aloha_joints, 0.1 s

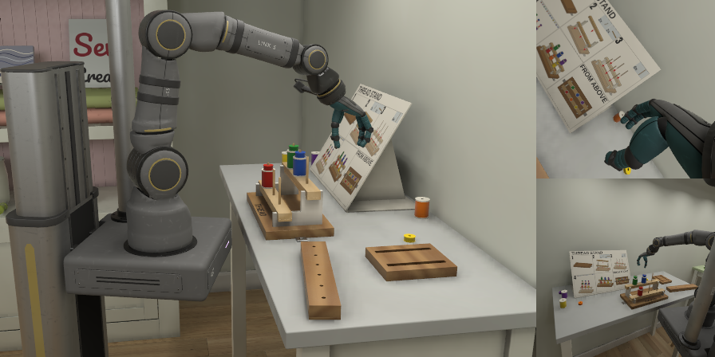R joints -33 -2 -3 108 -5 36 5, 440 225 185, 1 -2 -100, 89 46 0, 47, tips 12 9 104, 20 69 105, 6 69 105. Torso joints 496. Base. Camera 424 -1147 465, -12 96 -26, 99 12 0
[-0.584, -0.027, -0.060, 1.886, -0.079, 0.635, 0.091, 0.59, 0.012, 0.009, 0.104, 0.020, 0.069, 0.105, 0.006, 0.069, 0.105, 0.496, 0.000, 0.000, 0.000]

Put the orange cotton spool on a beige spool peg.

[-0.453, 0.232, -0.061, 1.671, 0.303, 0.614, -0.580, 0.59, 0.012, 0.009, 0.104, 0.020, 0.069, 0.105, 0.006, 0.069, 0.105, 0.496, 0.000, 0.000, 0.000]
